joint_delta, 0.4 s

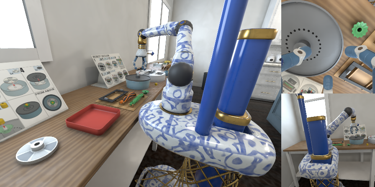R joints -91 -49 -106 83 -46 83 -108, 405 -364 183, 0 2 -100, -6 100 2, 64, tips 0 -40 147, 35 20 147, -35 20 147. Torso joints 539. Base. Camera 10 597 360, 35 -86 -36, -92 -39 4

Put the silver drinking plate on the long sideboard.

R380423441310455551476499t500499500i500500500m500500500 B500500500
